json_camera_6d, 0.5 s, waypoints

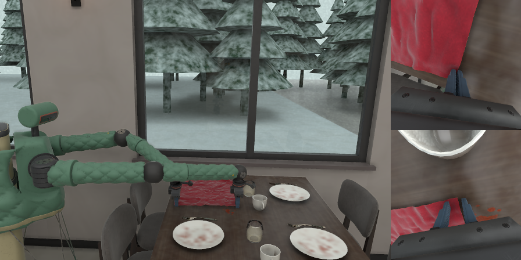R 248 441 1786, -2 96 29, -3 29 -96, 28. L -111 437 1785, -1 91 42, -2 42 -91, 4. Camera 843, 1 -97 -23
{"right": {"position": [0.248, 0.441, 1.786], "rotation": [0.999, 0.024, -0.026, -0.031, 0.289, -0.957], "gripper": 0.028}, "left": {"position": [-0.111, 0.437, 1.785], "rotation": [1.000, 0.015, -0.020, -0.024, 0.420, -0.907], "gripper": 0.004}}

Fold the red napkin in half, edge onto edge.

{"right": {"position": [0.248, 0.445, 1.786], "rotation": [0.999, 0.022, -0.026, -0.031, 0.288, -0.957], "gripper": 0.028}, "left": {"position": [-0.111, 0.440, 1.788], "rotation": [1.000, 0.011, -0.019, -0.022, 0.427, -0.904], "gripper": 0.006}}
